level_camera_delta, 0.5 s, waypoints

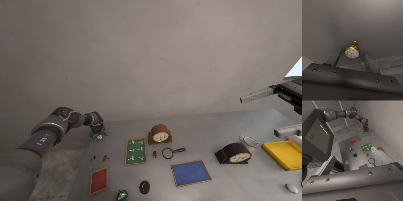R 285 181 191, -85 52 8, 10 1 100, 110. L -453 773 516, -26 95 16, -53 0 -85, 66. Base. Camera 789, 0 60 80, 100 0 0

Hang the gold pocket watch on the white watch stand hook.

R500500499500500500500 L500498500500500500474
